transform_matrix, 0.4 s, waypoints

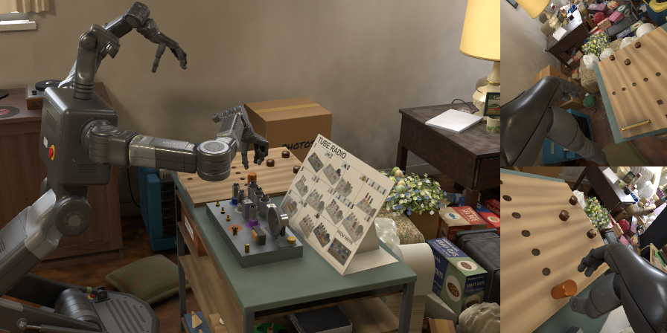R 591 -156 126, 0 -1 -100, 93 36 0, 42, tips 15 18 124, 24 75 125, 7 75 125, -10 40 66, -21 39 60. L 435 193 403, 0 0 -100, -100 0 0, 96, tips 15 12 123, 21 -106 124, 4 -106 125, -13 -107 122, -28 -104 102. Base. Camera -415 -1998 1006, 44 81 -39, 88 -47 1
right matrix: -0.364 0.931 0.000 0.591 0.931 0.364 -0.005 -0.156 -0.005 -0.002 -1.000 0.126; gripper: 0.042; thumb: 0.015 0.018 0.124; index: 0.024 0.075 0.125; middle: 0.007 0.075 0.125; ring: -0.010 0.040 0.066; little: -0.021 0.039 0.060
left matrix: -0.001 -1.000 -0.003 0.435 -1.000 0.001 0.000 0.193 0.000 0.003 -1.000 0.403; gripper: 0.096; thumb: 0.015 0.012 0.123; index: 0.021 -0.106 0.124; middle: 0.004 -0.106 0.125; ring: -0.013 -0.107 0.122; little: -0.028 -0.104 0.102
base: 0.000 0.000 0.000

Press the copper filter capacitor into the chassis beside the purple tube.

right matrix: -0.363 0.932 -0.002 0.591 0.932 0.363 -0.005 -0.155 -0.004 -0.004 -1.000 0.109; ring: -0.010 0.041 0.066
left matrix: -0.001 -1.000 -0.002 0.434 -1.000 0.001 0.000 0.193 0.000 0.002 -1.000 0.403
